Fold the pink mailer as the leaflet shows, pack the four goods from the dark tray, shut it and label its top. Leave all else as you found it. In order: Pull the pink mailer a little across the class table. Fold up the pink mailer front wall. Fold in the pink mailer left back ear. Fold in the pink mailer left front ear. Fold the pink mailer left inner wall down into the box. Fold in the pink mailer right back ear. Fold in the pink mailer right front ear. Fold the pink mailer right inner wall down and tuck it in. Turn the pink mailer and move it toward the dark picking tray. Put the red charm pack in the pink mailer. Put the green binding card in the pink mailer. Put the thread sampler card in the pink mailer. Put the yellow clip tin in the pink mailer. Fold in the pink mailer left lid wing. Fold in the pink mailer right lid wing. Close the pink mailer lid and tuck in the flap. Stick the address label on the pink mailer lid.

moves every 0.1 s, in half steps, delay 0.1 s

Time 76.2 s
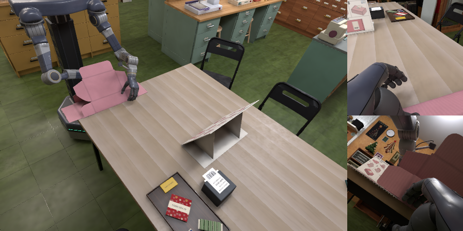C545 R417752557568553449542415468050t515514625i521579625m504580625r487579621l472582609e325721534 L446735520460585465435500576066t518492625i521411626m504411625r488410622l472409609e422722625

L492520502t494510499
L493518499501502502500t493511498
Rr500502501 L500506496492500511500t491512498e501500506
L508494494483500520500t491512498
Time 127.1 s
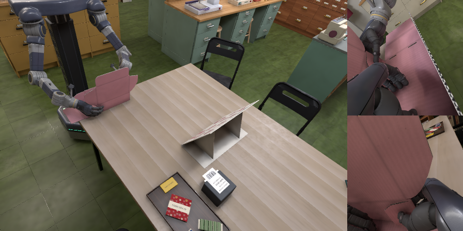C545 R412736491569543558564500424004t515539623i521559624m504558624r487557621l472559609e303725534 L423744526500600499563500577049t514485624i521422625m504420625r487420621l473418610e429713616

Lt499496500
Rm500501500
R500500500t500499499m500502500r500502500l500503500
R496500502l500502500
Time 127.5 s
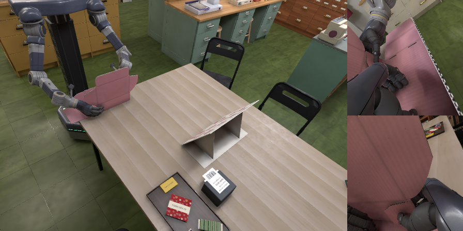C545 R412736491569543558564500424008t516538623i521560625m504560624r487559621l472561610e303725534 L423744526500600500563500577049t514485624i521421625m504420625r487420621l473418610e429713616

R492500502t500497499i500502500m500503500r500504500l500504500
R484500499t500489501i500508501m500507501r500509500l501509500 Lm499502500
R479500497t500489501i500506500m500505501r500507500l500508500 Lt499497500
R474500493498500501500t500480501i500514500m500512501r500510500l500513500
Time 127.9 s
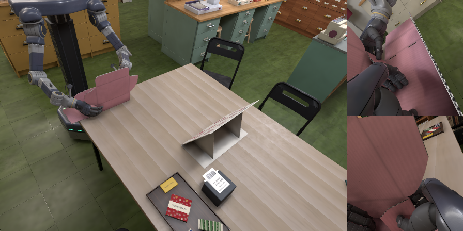C545 R409736491569543558564500423020t515530623i521566625m504565624r487566621l473568610e302726535 L423744526500600500563500577049t514485624i521421625m504420625r487420621l473418610e429713616

R470502488496500504500t500487501i500505500m500504501r500504500l500504500
R466502481493500508500t500489501i500511500m500511500r500511500l500510500 Li500498501
R464498473492500511500t500494501m500509500r500510500l500508499e481490485
R454480462t500497500e478484478 Lt500497500m500501501
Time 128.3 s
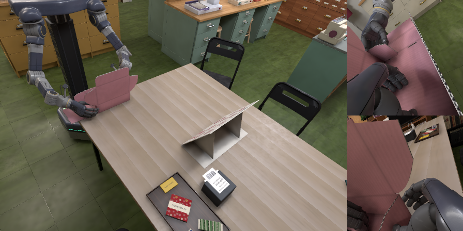C545 R402737488567548556564500423047t515514624i521577625m504576625r487576621l472578610e299726536 L423744526500600500563500577049t514485624i521421625m503421625r487420621l473418610e429713616

R443468462
R429474488497500499500l500501500 Lt500498500m501499500
R417490522 Li500498500
R411500538497498499500
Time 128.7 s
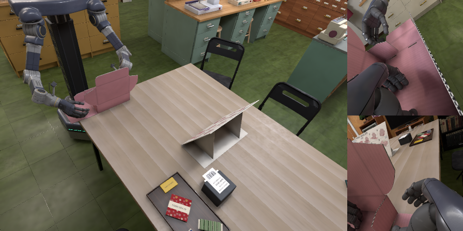C545 R388732483567550555564499423054t515512624i521581625m504581625r487581621l472584609e293725534 L423744526500600499563501577048t515485624i521421626m504422625r487420621l473418610e429713617

R411500540497498499500 Lm500499500
R412500539496498500500 Lm500499500
R413500541497498499500e486522565
R418502546497498499500e493520566 Lt500499501
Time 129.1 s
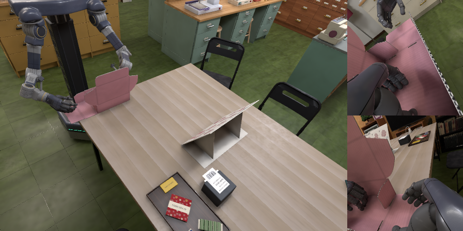C545 R368731492567551553564496423054t515512624i521581625m504581625r487581621l472584609e288731549 L423744526500600499563501577049t515485624i521420625m504421625r487420621l473418610e429713616

R423502552496498497500
R433504563496498497500 Lm500499501
R447506573497498499500
R473512576497498499500 Lt500499500
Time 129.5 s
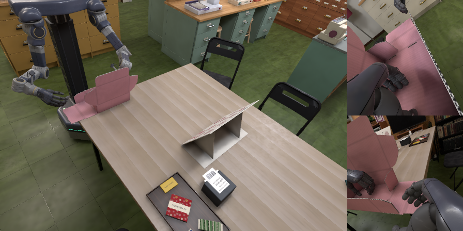C545 R352732504569552551563493423054t515512624i521581625m504581625r487581621l472584609e290736566 L423744525500600500563500577049t515485625i521421625m504421625r487420621l473418610e429713616

R503518572497498499500
R537524564496498500500 Lm500499500
R558526554 Lt500500501
R543516532 Lt500500501
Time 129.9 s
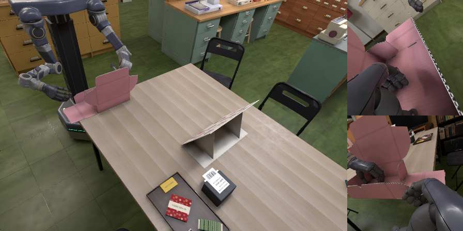C545 R355736519569553550563490423054t515512624i521581625m504581625r487581621l472584609e305737583 L423744526500600499563500577049t515485624i521421625m504421625r487420621l473418610e429713616

R514506511
Lt500501500
hold
Lm499500500
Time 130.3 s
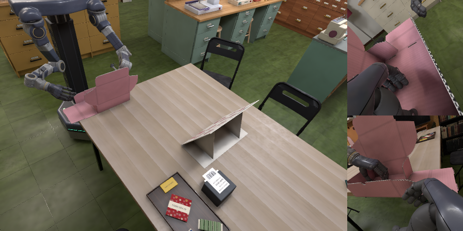C545 R358738522569553550564490424054t515512624i521581625m504581625r487581621l472584609e309736588 L423744525501600500563500577049t515485625i521421625m504420625r487420621l473418610e429713616

Lt500501500
R505500488
R509498469 Lm501500500
R518496455499498498500 Lt501501500
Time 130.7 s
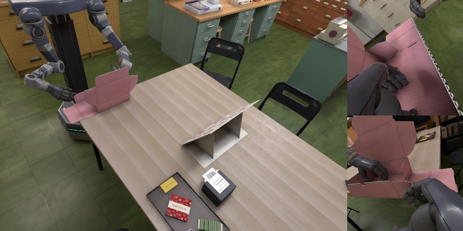C545 R359738520568553551564490424054t515512624i521581625m504581625r487581621l472584609e308736587 L423744526500600499563500577049t515485624i521421625m503421625r487420621l473418610e429713616

R529494454
R538494459
R544494467
R547494478 Lm500500501
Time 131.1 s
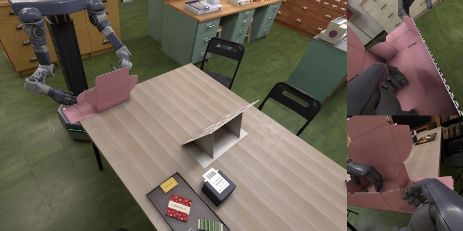C545 R365736510568553551565490425053t515512624i521581625m504581625r487581621l472584609e297737575 L423744525500600499563501577049t515486624i521421625m504421625r487420621l473418610e429713616

R549496491502502499500e479496472 Lt501501501
R547496501504502498500 Lm499500501
R543496510506502499500i500502500
R540498518508500498500t500503500i500499500r500497500l500497500
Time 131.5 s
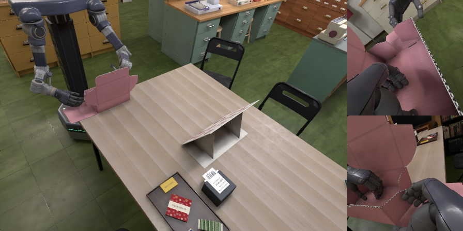C545 R376735509568551552564491424053t515512624i521580625m504581625r487581621l472584609e292737568 L423744525500600499564500577049t515486624i521421625m504421625r487420621l473418610e429713616

R536500518507500496500t500508500i500496500m500498500
R530500519509500496500t500513499i500493500m500497500r500495500l500495500
R523500520509500496500t501519497i500490499m500494499
R518502518507500496500t501515497i500491499m500494499r500494500l500494500 Lm499499500
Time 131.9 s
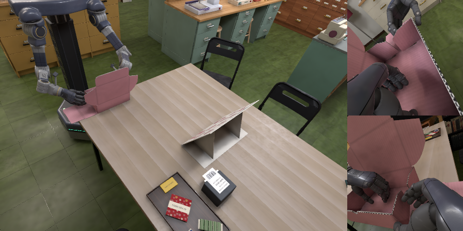C545 R383735513570546555564495424041t515521624i521575625m504579625r487578621l472579609e293737568 L423744525500600499564500577049t515486624i521421625m504421625r487420621l473418610e429713616

R515500517506500499500t502516496i500491498m500494499 Li500497500
R515500517504500500500i500494499
R513500516503500501500t502513497i500492498m500494499r500494500l500495500
R511500513503500501500i500494499l500495500 Lm500499501
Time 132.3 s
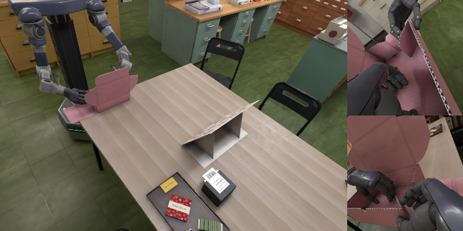C545 R386735516570542557564497423023t515531621i520567624m504572624r487572621l472574609e294737570 L423744525500600500564500577049t515486624i521421625m503421625r487420621l473418610e429713616

R510500511t501511498i500494500m500495500r500495500l500495500 Li500497501
R508500512t502511497i500495500m500496500r500497500l500496500
R506502513t502512497i500496500m500496500r500497500l500496500 Lm501498501
R505502511t502511497i500496499m500496500r500496500l501496500
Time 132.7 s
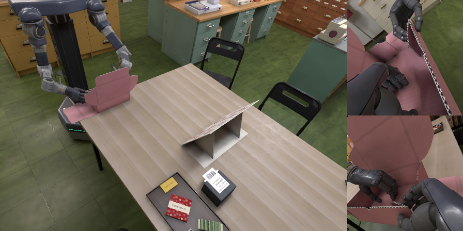C545 R387735519570542558564498423012t515536621i520561624m504566624r487566621l472568609e295737572 L423744525500600499564500577049t515486625i521421626m503421625r487420621l473418610e429713616

R502500508t502510497i500495499m500497500r500496500l501496500
R501500506i500495499m500497500r500496500 Li500497500
Rt502509498i500495499m500497500r500497500l500497500
Ri500494499r500497500 Lm500499500
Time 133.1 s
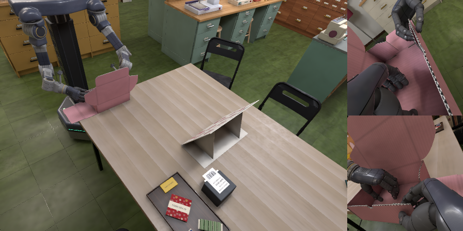C545 R387735520570542558564498423005t515540620i520559624m504562624r487562621l473564609e297737574 L423744525500600499563501577049t515485625i521421626m504421626r487420621l473418610e429713616

Rm500498500l500498500
Rt502510497i500492498m500497500r500497500l500497500
R505502502 Lt501502500
Rt502511496i500491497r500498500l500498500
Rt502512496m500498499r500498500l500498500
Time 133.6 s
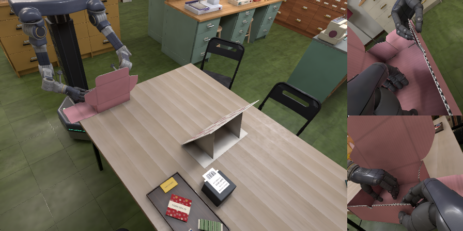C545 R387735520570542558564498423003t515540622i521558624m504559624r487558621l473560609e297737574 L423744525500600499563500577049t515485624i521421626m504421625r487420621l473418610e429713616

hold
Ri499491497
Rt502513495l500499500 Lm500498500
Li500496500
Rt501510497i500493498m500499500
Rt501503499i500498499
Rt500499500i500501500m500501500r500501500l500501500
R504502498t500498500i500502500m500502500r500502500l500503500 Lm500500501
R503502492t500501500i501500500m500501500r500501500l500501500
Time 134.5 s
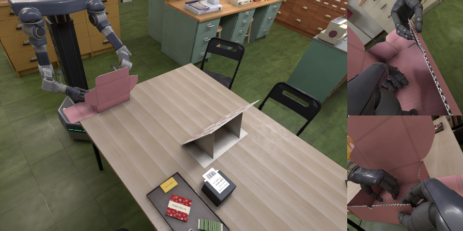C545 R387735520570542558564498423004t515539622i521558624m504558624r487557621l472558609e297737574 L423744525500600499563500577050t515486624i521421625m504420625r487420621l473418610e429713616

R498500483t500500499i500501500m500502500r500502500l500502500
R491500478497500499500t500499499i500503500m500504500r500504500l500504500 Lt501502501
R484500472494500501500t499487500i500515500m500513501r500515500l500513501 Li500498500m500501500
R476498470490500503500t499494500i500509500m500505501r500508500l500508500
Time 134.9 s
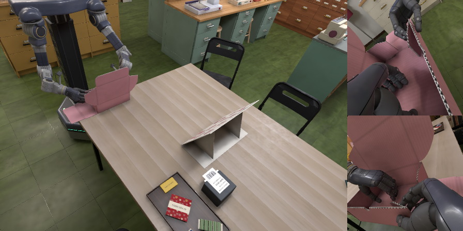C545 R387735517570542558565497424014t515532623i521561625m504561624r487559621l472561609e295737571 L423744525500600499563501577051t515486624i521419625m504420625r487420621l473418610e429713616

R469500469488502504500t500486500i500513500m500511501r500510500l500513500
R461498471487502504500t500485501i500512501m500512501r500511500l501513499 Lt500497500i500501500
R451480464491500504500t500488501i500509501m500512501r500511500l501511500 Lt500492499i500503500m500502500
R446466460496498502500t500498500i500501500m500503500r500505500l500504500e470490457
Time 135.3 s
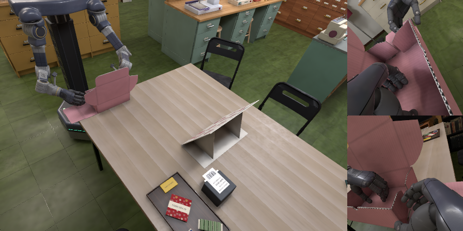C545 R380735510569549553564493424042t515518624i521577625m504574625r487573622l472576609e293737568 L423744525501600500564500577051t515486624i521419625m504420625r487420621l473418610e429713616

R459472462487492496500t500501500i500498500m500501500r500502500l500501500 Li500504500
R474488471478486491500 Lt500493500
R483496475472484489500l500501500 Lt500494500
R484496477472482489500
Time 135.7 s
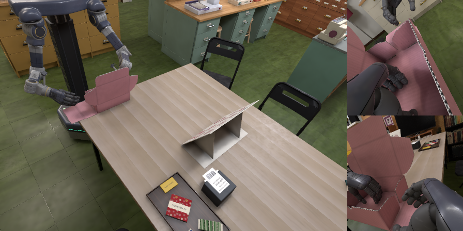C545 R370730502567553552568483429050t515514624i521579626m504579625r487579622l473581609e288735559 L423744525500600499563500577051t515486624i521419625m504420625r487420621l473418610e429713616

R482496478472482489500 Lt500495500i500503500m500501500
R481498476472482489500 Lt500496500
R484498477472484489500
R485496479471484488500
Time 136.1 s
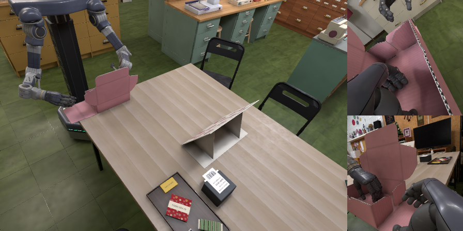C545 R366729497565558549575463445050t515514624i521579626m504579625r487579622l473582609e285732552 L423744525500600499563500577050t515486624i521419625m504421625r487420621l473418610e429713616

R486498480471482488500 Li500502500
R484502481472482489500 Lt500496500
R482502482472484489500
R483502484470484490500
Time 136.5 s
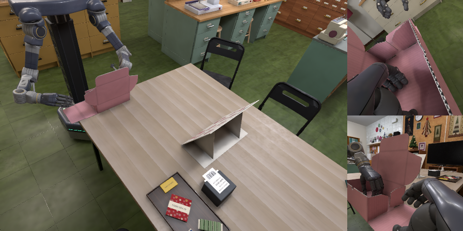C545 R362729492564562544577446465050t515514624i521579626m504579625r487579622l473582609e284729546 L423744525500600499563500577050t515486624i521419625m504421625r487420621l473418610e429713616

R483506484470482490500e491480469
R483508484472482489500
R483508484472482489500
R484510486472484489500
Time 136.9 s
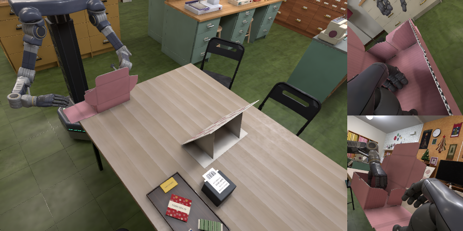C545 R358730488564566538575434488050t515514624i521579626m504579625r487579622l473582609e283725539 L423744525500600499563500577050t515486624i521419625m504421625r487420621l473418610e429713616

R481512485472484489500
R479514486471482492500
R480516487470482490500
R486520489472482489500
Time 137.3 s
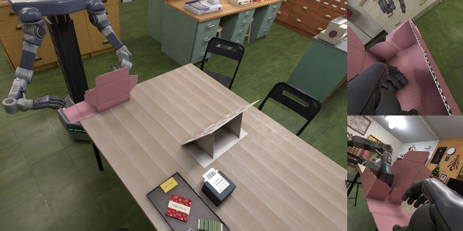C545 R354733484565569532569429513050t515514624i521579626m504579625r487579622l473582609e283721533 L423744525500600499563500577050t515486624i521419625m504421625r487420621l473418610e429713616

R490524494472484489500
R495528498473484491500
R504540504476486492500
R513548512481488494500
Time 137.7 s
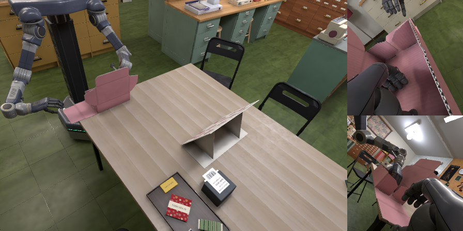C545 R351739482567569526559428537050t515514624i521579626m504579625r487579622l473582609e285718528 L423744525500600499563500577050t515486624i521419625m504421625r487420621l473418610e429713616

R510532511490492498500
R504510504
hold
hold
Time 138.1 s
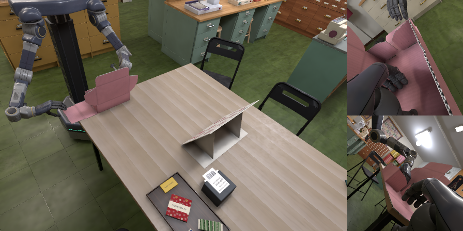C545 R353745483568570524555430546050t515514624i521579626m504579625r487579622l473582609e287718527 L423744525500600499563500577050t515486624i521419625m504421625r487420621l473418610e429713616

R525502519e497512513
R547506537e504522525
R543506537e508520525
R530500525e506514517
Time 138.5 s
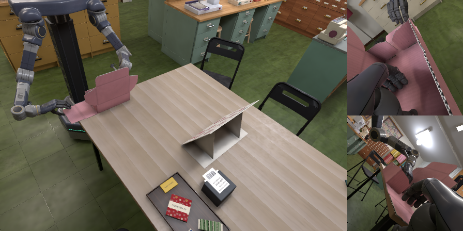C545 R359746488568570524555431546050t515514624i521579626m504579625r487579622l473582609e287720530 L423744525500600499563500577050t515486624i521419625m504421625r487420621l473418610e429713616

R515492513501498497500
R506480504505496497500
R504468498510496497500
R504460496511494495500
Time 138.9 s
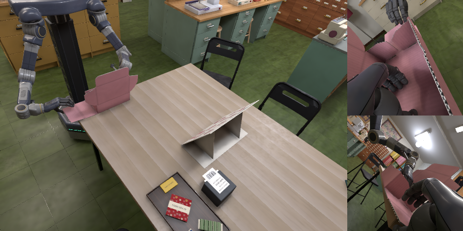C545 R362743491568568527554429545050t515514624i521579626m504579625r487579622l473582609e288722531 L423744525500600499563500577050t515486624i521419625m504421625r487420621l473418610e429713616

R507452496513492496500
R513444498516490496500
R521438503513492496500
R527434509509496496500e505492488
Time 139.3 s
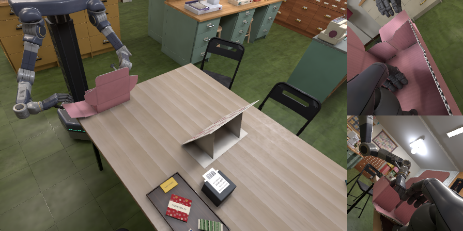C545 R364732490568562538548422541051t515514624i521579626m504579625r487579622l473582609e290719527 L423744525500600499563500577050t515486624i521419625m504421625r487420621l473418610e429713616

R536432518504498496500
R545432527504500494500
R557438538504500494500t500502501
R564448548504500496500
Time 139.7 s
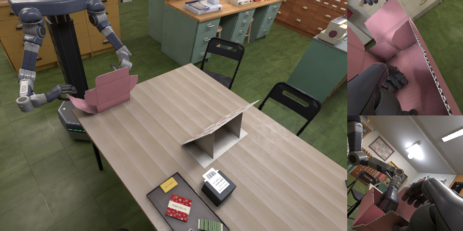C545 R373717495570558542545419538051t515513624i521579626m504579625r487579622l473582609e292718526 L423744525500600499563500577050t515486624i521419625m504421625r487420621l473418610e429713616

R567464554504500496500t500503500e517514516
R569482557e518516518
R569494557503500496500e521516519
R564500553503502496500e521516519
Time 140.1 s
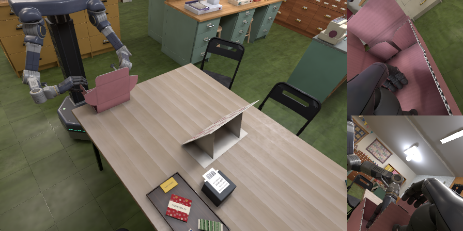C545 R387709507571556543543417536049t515516625i521579626m504579625r487579622l473582609e296721529 L423744525500600499563500577050t515486624i521419625m504421625r487420621l473418610e429713616

R549506540e516512514
R529510526
R495500498499506498500
R462492472499510498500
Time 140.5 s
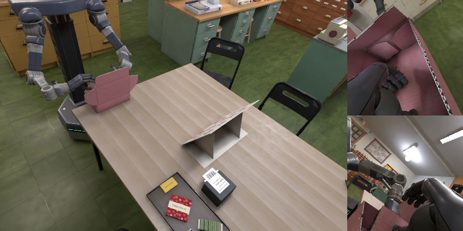C545 R396710514572555543542417535050t514514624i521579626m504579625r487579622l473582609e300724532 L423744525500600499563500577050t515486624i521419625m504421625r487420621l473418610e429713616

R442492455502514499500
R436500449502514499500
R437510451500512500500t501499500e471500505
R439518450500512500500t501500500r500498500l500498500e472498503
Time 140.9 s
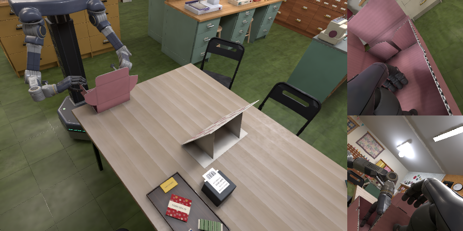C545 R383709503577554535545416530048t515516624i521579626m504579625r487579622l473582609e295725535 L423744525500600499563500577050t515486624i521419625m504421625r487420621l473418610e429713616

R440518443501510502500t501505500i500497500m500499500e479492493
R441514436503508505500t500510499i500495499m500497499l500497500e482482478
R445514436504506507500t500510498i500494499e483474471
R450520440504504507500t499498500i500499500m500498500
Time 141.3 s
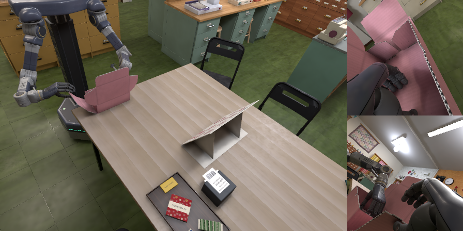C545 R370713490578555530549417526040t515522624i521575625m504578625r487578622l473579609e290723533 L423744525500600499563500577050t515486624i521419625m504421625r487420621l473418610e429713616

R461534450503498505500i500502501
R478548464503494505500
R497562481502494508500i500501500
R510568493501494506500
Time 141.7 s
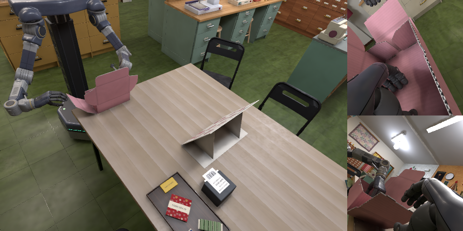C545 R362722480575557533552418524043t514518624i521576626m504576625r487578622l473579609e289717526 L423744525500600499563500577050t515486624i521419625m504421625r487420621l473418610e429713616

R509544500500496504500
hold
R501500502
hold
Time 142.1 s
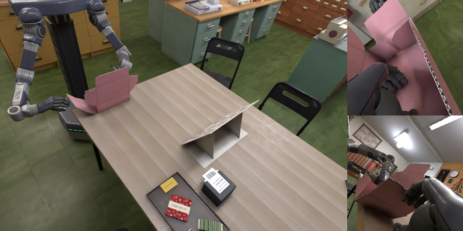C545 R363730480573559535553419525043t514518624i521576625m504576625r487578622l473579609e292716524 L423744525500600499563500577050t515486624i521419625m504421625r487420621l473418610e429713616

R503500501
hold
R503500501
R503500501
hold
R503500501
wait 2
R525500523t501498500i500501500m500501500l500501500
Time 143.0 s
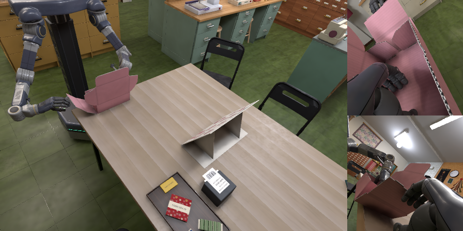C545 R364730480573559535553419525043t514518624i521576625m504576625r487578622l473579609e292716524 L423744525500600499563500577050t515486624i521419625m504421625r487420621l473418610e429713616

R548500543t501496500i500504500m500503500r500503500l500504500e504526525
R557482547501494502500e506516517
R556462546499488503500t500497500i500503500m500503500e513504503
R556464546497486504500e518500496
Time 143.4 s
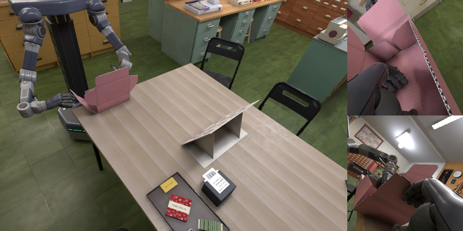C545 R374727488571560537553420527050t515514624i521579625m504579625r487580622l472582609e293719527 L423744525500600499563500577050t515486624i521419625m504421625r487420621l473418610e429713616

R558476545497488504500m500502500e522498496
R557490543497488504500e526496494
R554502540497486504500m501500500e527494491
R547512535496486506500m500499500
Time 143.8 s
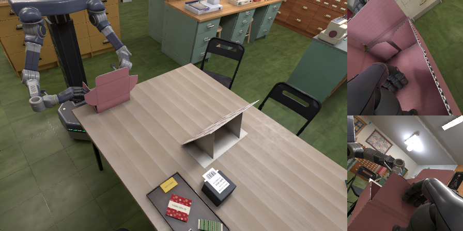C545 R386723498565563543553422534052t515513624i521580625m504581625r487580622l472582609e297719526 L423744525500600499563500577050t515486624i521419625m504421625r487420621l473418610e429713616

R542520530492486511500i500501500m500499500
R534522523485488519500m499500500
R524522517480488523500i500503500m500501500r500501500l500501500
R514518511480492523500
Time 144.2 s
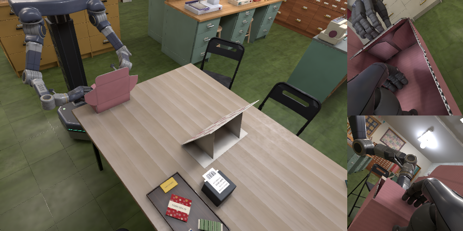C545 R393727504553573543556431546051t515513624i521580625m504579625r487580622l472583609e303716523 L423744525500600499563500577050t515486624i521419625m504421625r487420621l473418610e429713616

R507514505484498521500m500502501
R504512503485500519500
R504510503484500517500t500501500r500498500l500497500
R506508504481500521500t500505500i500497500m500499500r500495500l500494500e496482484
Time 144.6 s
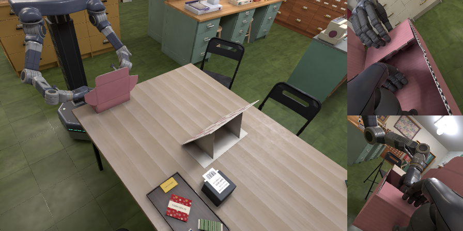C545 R394731504540585535564447555053t515513624i521581625m504581625r487581622l472583609e304713520 L423744525500600499563500577050t515486624i521419625m504421625r487420621l473418610e429713616

R506506504480502523500t500508500i500496500m500498500l500495500
R506506504480502523500
R504508503483500520500m500498500
R503506501490500512500t500504499i500496500m500496500r500496500l500497500
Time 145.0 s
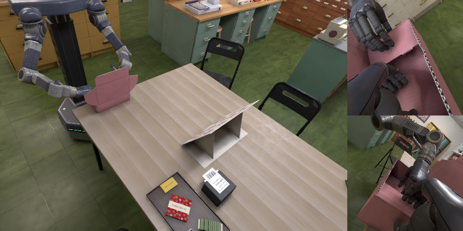C545 R395732505526594521572467561044t515520624i521578625m504580625r487576622l472578609e304709516 L423744525500600499563500577050t515486624i521419625m504421625r487420621l473418610e429713616

Rt500504499i500496500m500496500
Rt500496500i500498500m500496500r500501500l500501500
R500502500t500494500m500496500l500503500
R500504500499500503500t500500501i500499500m500499500r501498500l500498500
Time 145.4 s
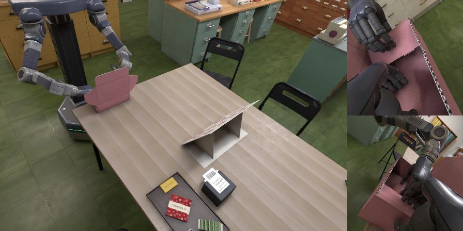C545 R395732505523596519573470562042t515520624i521576625m504578625r487575622l472577609e304708515 L423744525500600499563500577050t515486624i521419625m504421625r487420621l473418610e429713616

R500508500494500510500t500508500i500496500m500498500
R500512500487500515500t500509499
R500514500486500516500t500507499i500496500r500498500l500498500
R500516500486500516500t500505499i500496500m500497500l500498500
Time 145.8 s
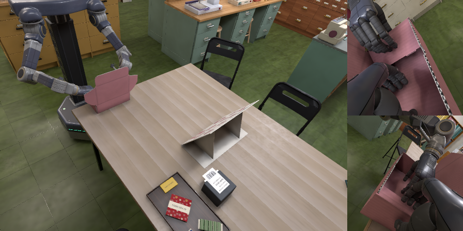C545 R395734504515598513575480563036t515525624i521575625m504576625r488573622l472574609e305706514 L423744525500600499563500577050t515486624i521419625m504421625r487420621l473418610e429713616

R500514500486500516500i500496500r500498500
R499512498487500515500i500496500l500498500
R496512497491500513500t500503500i500496500m500498500r500498500l500498500
R497512499492500511500r500498500l500498500
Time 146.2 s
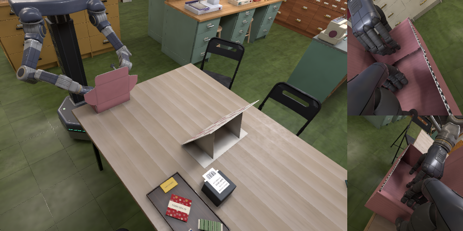C545 R394736504504600503576495565030t515528623i521572625m504574625r488571622l472572609e306704513 L423744525500600499563500577050t515486624i521419625m504421625r487420621l473418610e429713616

R502518504495500507500t500503500m500498500r500499500l500498500e504492496
R507524505t500503499i500496499m500498499r500499500l500497500
R504524503t500505499i500496499m500498499
R501522502t501507498i500496499m500498499r500499500
